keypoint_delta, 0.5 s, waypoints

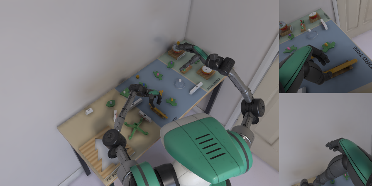R 199 754 829, -85 51 11, -10 -36 93, 96, tips 15 -12 123, 21 106 124, 4 106 125, -13 107 122, -28 104 102. L 108 1171 853, 20 96 -21, -72 0 -70, 25, tips 15 -27 125, 23 -67 126, 7 -67 125, -10 -40 66, -21 -39 60. Base. Camera 1235, 0 78 63, 100 0 0

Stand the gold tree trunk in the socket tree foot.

R500500500 L506542492504500502497500496t500500499i500501500m500500500r500500500l500500500 B500500500
